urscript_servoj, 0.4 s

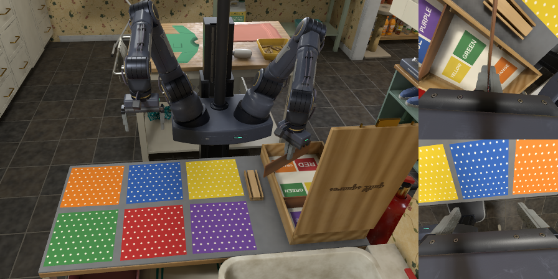R joints -12 5 -17 94 -19 80 -2, 398 -323 221, 0 0 -100, 0 -100 0, 110. L joints -9 28 3 88 -22 69 -39, 493 175 134, 0 -1 -100, -86 -51 1, 3. Torso joints 490. Base. Camera 1396 -219 946, -78 9 -62, 11 99 2
servoj([-0.2089, 0.0879, -0.3044, 1.6399, -0.3264, 1.3938, -0.0396]) # right
rq_move(0) # right
servoj([-0.1566, 0.4957, 0.0492, 1.5386, -0.3861, 1.2075, -0.6739]) # left
rq_move(249) # left
set_torso([0.490])
set_base([0.000, 0.000, 0.0000])

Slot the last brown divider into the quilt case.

servoj([-0.0477, 0.4532, 0.0909, 1.5582, -0.4117, 1.2053, -1.0278]) # left
rq_move(255) # left
set_base([0.000, 0.000, -0.0004])
